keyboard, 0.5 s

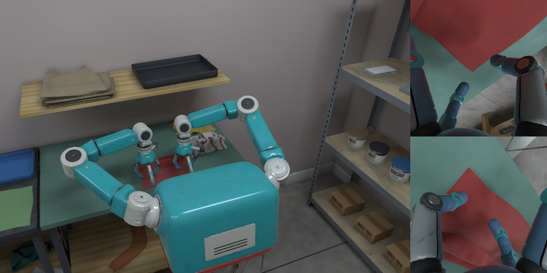R -87 996 1263, 3 100 -9, -93 0 -37, 43, tips 0 -28 123, 96 0 108, 0 28 123, -96 0 108. L -250 994 1198, 4 100 -7, 93 -1 37, 43, tips 0 28 124, 94 0 110, 0 -28 123, -96 0 109. Base. Camera 1858, 0 55 83, 100 0 0

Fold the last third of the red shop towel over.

R> a9 f16 w26 k8 l3 L> a5 f15 w21 k8 l3
